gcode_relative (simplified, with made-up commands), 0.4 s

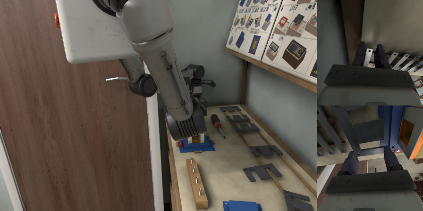R 308 154 53, 0 0 -100, -31 -95 0, 63. L 496 397 41, 0 0 -100, -30 -95 0, 26. Base. Camera -71 -700 489, 29 89 -34, 94 -33 -5

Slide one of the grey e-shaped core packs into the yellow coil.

T1 G91 G1 X-10.0 Y-6.1 Z-7.9 A0.0 B0.0 C0.0 S53.5
